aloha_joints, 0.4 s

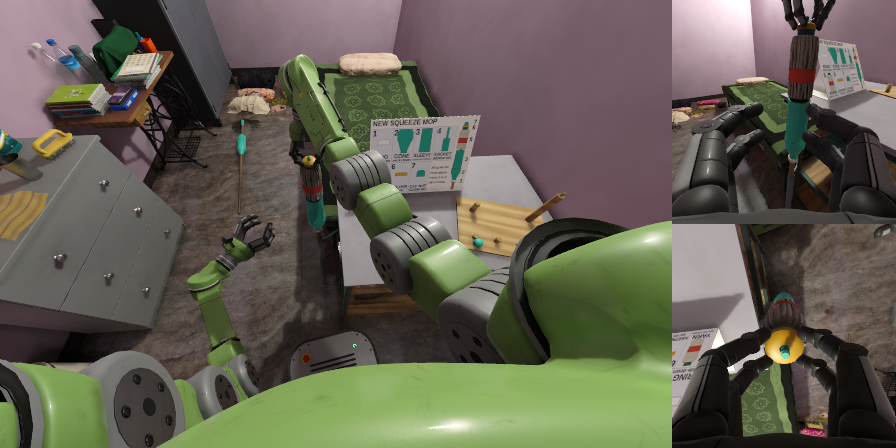R joints -13 54 25 27 130 136 67, 677 -61 1060, -1 1 -100, 26 96 0, 28, tips 19 -21 146, 18 23 146, -18 22 146, -18 -22 146. L joints 22 -2 0 83 -111 79 148, 552 136 919, 70 -71 -4, -71 -70 1, 47, tips 18 31 146, 18 -31 147, -18 -31 147, -18 31 146. Torso joints 769. Base. Camera 100 -14 1600, 50 -12 -86, -23 -97 0
[0.378, -0.043, -0.005, 1.451, -1.937, 1.382, 2.591, 0.37, 0.018, 0.031, 0.146, 0.018, -0.031, 0.147, -0.018, -0.031, 0.147, -0.018, 0.031, 0.146, -0.220, 0.946, 0.435, 0.477, 2.261, 2.371, 1.171, 0.22, 0.019, -0.021, 0.146, 0.018, 0.023, 0.146, -0.018, 0.022, 0.146, -0.018, -0.022, 0.146, 0.769, 0.000, 0.000, 0.000]

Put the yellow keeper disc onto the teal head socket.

[0.176, -0.044, 0.068, 1.552, -1.999, 1.204, 2.861, 0.71, 0.018, 0.054, 0.146, 0.018, -0.054, 0.147, -0.018, -0.054, 0.147, -0.018, 0.054, 0.146, -0.201, 0.913, 0.624, 0.379, 2.174, 2.490, 1.065, 0.24, 0.019, -0.022, 0.146, 0.018, 0.024, 0.146, -0.018, 0.023, 0.146, -0.018, -0.023, 0.146, 0.769, 0.000, 0.000, 0.000]
